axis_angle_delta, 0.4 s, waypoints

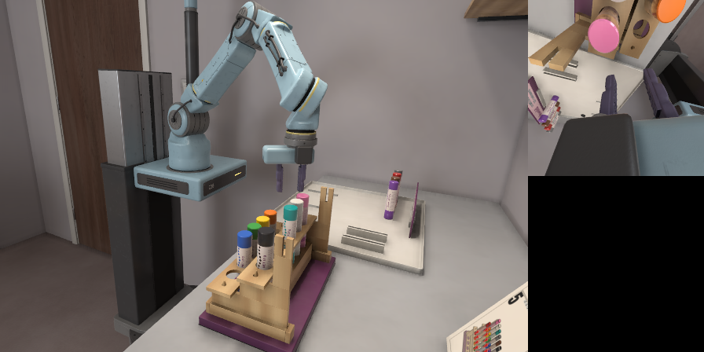R 563 -269 170, 1 0 -100, -85 -53 -1, 35. Base. Camera 768 -894 382, -40 87 -28, 90 43 4

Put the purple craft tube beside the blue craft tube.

position: 7.6 13.3 -0.9; rotation: 0.01 0.02 -1.00 14.0
base: 0.0 0.0 0.0
